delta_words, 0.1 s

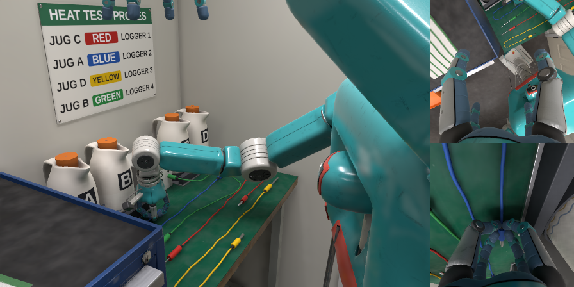R -174 517 838, -1 97 25, -26 -24 93, 11, tips 0 -11 122, 9 0 123, 0 13 123, -16 0 123. L -89 -11 530, 0 100 0, 19 0 98, 126, tips 0 73 123, 73 0 123, 0 -73 123, -73 0 123. Base. Camera 532, 0 34 94, 100 0 0

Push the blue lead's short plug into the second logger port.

R right 7 up 23 away 3 ccw 3 tipright 1 close 11t500510494i483500489m500481489r519500490 L right 0 B500500500
